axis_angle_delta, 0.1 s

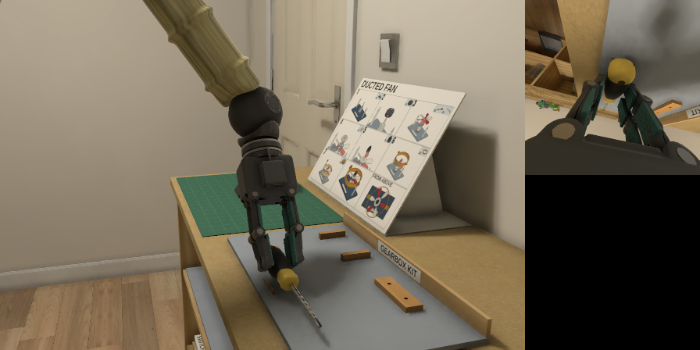R 429 -567 57, -39 -42 -82, 74 -68 0, 32. Base. Camera -169 -917 360, 82 52 -25, 53 -85 -1

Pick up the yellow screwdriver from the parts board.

position: 0.0 0.0 1.5; rotation: -0.70 0.64 -0.33 0.1; gripper: 2.0
base: 0.0 0.0 0.0
